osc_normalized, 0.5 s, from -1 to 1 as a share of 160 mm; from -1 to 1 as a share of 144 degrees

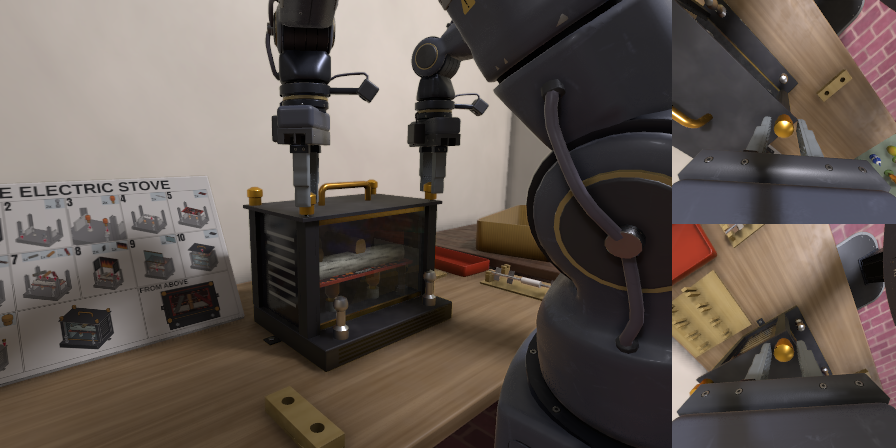R 461 -110 249, 0 0 -100, -90 43 0, 36. L 463 172 249, 0 0 -100, -65 76 0, 36. Base. Camera -1 492 311, 77 -62 -18, -63 -78 -1

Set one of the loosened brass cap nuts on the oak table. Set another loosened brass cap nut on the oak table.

[0.000, -0.001, 0.003, 0.000, 0.000, -0.138, 0.99, 0.001, -0.002, 0.002, -0.001, 0.001, -0.137, 1.00, 0.000, 0.000, 0.000]
